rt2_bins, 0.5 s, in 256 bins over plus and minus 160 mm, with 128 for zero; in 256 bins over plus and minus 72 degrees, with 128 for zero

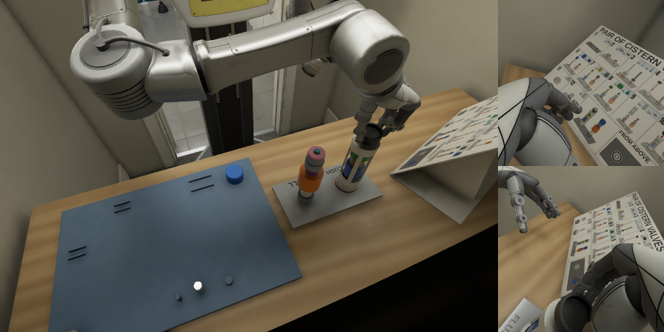R 559 168 209, 0 -1 -100, -6 100 -1, 42, tips 13 18 134, 25 77 136, 7 76 135, -11 46 60. L 400 362 132, 89 -6 -46, -7 -100 0, 104, tips 9 10 133, 25 -112 135, 6 -113 135, -11 -113 131. Base. Camera 845 -191 600, -59 18 -79, 33 94 -3

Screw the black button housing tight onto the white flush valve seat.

0 128 128 128 128 129 32 188 128 127 128 128 128 128 128 128 128 128 128 128 128 128 128 128 128 128 0 128 128 128 128 128 128 128 128 128 128 128 128 128 128 128
